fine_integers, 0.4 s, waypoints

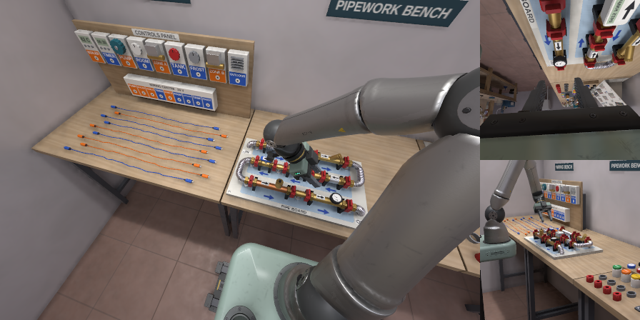R 370 10 190, 0 -71 -71, 100 -1 1, 48. Base. Camera 2 170 707, 57 16 -81, 27 -96 0
36994,1037,19025,17685,17491,-7266,4757,0,0,0

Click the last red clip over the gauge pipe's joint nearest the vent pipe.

37089,1006,19568,17680,17489,-7309,4774,-2,5,1
